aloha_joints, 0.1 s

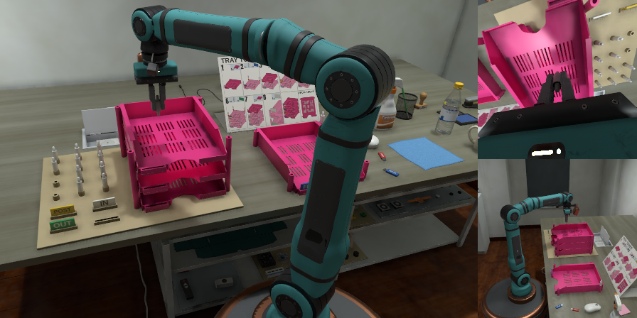R joints -25 -7 101 0 87 33, 532 223 274, 0 1 -100, 14 99 1, 14. Camera -483 514 734, 75 -41 -52, -46 -89 4
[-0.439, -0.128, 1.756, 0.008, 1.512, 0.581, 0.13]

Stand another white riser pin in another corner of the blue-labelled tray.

[-0.331, -0.213, 1.838, 0.001, 1.518, 0.473, 0.00]
